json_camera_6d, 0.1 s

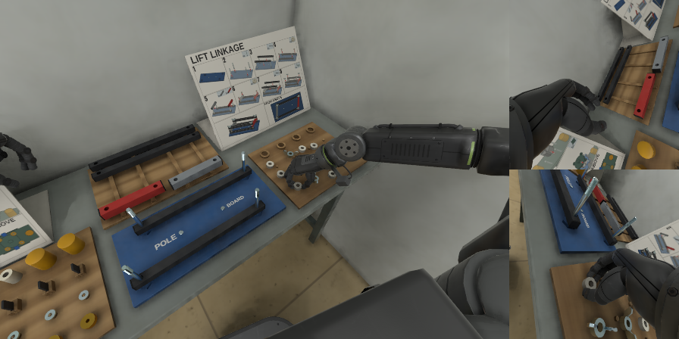R 124 45 641, 0 64 77, -97 -20 16, 18, tips 13 23 104, 20 53 105, 5 53 105, -8 34 55, -17 33 50. L -431 7 408, 0 64 77, 2 77 -64, 27, tips 12 -19 105, 20 -59 105, 6 -59 106, -8 -34 55, -17 -32 50. Base. Head -20 50. Camera 541, 0 -64 -77
{"right": {"position": [0.124, 0.045, 0.641], "rotation": [-0.257, 0.739, -0.623, -0.966, -0.198, 0.164], "gripper": 0.018, "thumb": [0.013, 0.023, 0.104], "index": [0.020, 0.053, 0.105], "middle": [0.005, 0.053, 0.105], "ring": [-0.008, 0.034, 0.055], "little": [-0.017, 0.033, 0.050]}, "left": {"position": [-0.431, 0.007, 0.408], "rotation": [1.000, -0.020, 0.014, 0.024, 0.766, -0.642], "gripper": 0.027, "thumb": [0.012, -0.019, 0.105], "index": [0.020, -0.059, 0.105], "middle": [0.006, -0.059, 0.106], "ring": [-0.008, -0.034, 0.055], "little": [-0.017, -0.032, 0.050]}, "base": [0.000, 0.000, 0.000], "head": [-0.352, 0.869]}

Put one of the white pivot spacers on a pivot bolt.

{"right": {"position": [0.116, 0.030, 0.621], "rotation": [-0.274, 0.735, -0.620, -0.962, -0.210, 0.175], "gripper": 0.003, "thumb": [0.013, 0.031, 0.103], "index": [0.020, 0.050, 0.105], "middle": [0.005, 0.049, 0.104], "ring": [-0.008, 0.034, 0.052], "little": [-0.017, 0.033, 0.048]}, "left": {"position": [-0.431, 0.007, 0.408], "rotation": [1.000, -0.020, 0.014, 0.024, 0.766, -0.642], "gripper": 0.027, "thumb": [0.012, -0.019, 0.105], "index": [0.020, -0.059, 0.105], "middle": [0.006, -0.058, 0.106], "ring": [-0.008, -0.034, 0.055], "little": [-0.017, -0.032, 0.050]}, "base": [0.000, 0.000, 0.000], "head": [-0.351, 0.869]}
